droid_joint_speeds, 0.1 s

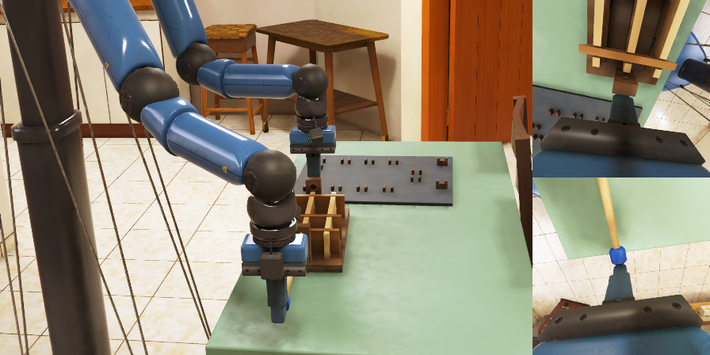R joints 39 34 51 0 -84 48, 503 -559 76, 0 0 -100, 100 5 0, 0. L joints -27 15 80 0 -95 120, 479 14 75, 0 0 -100, -100 -5 0, 0. Torso joints 845. Base. Camera 735 -1662 705, -20 92 -34, 98 19 -6

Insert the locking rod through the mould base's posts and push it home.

[-0.14, -0.15, 0.27, 0.00, -0.24, 0.14, 1.00, 0.01, 0.00, 0.00, 0.00, 0.00, -0.01, 1.00, 0.000, 0.000, -0.001, -0.01]
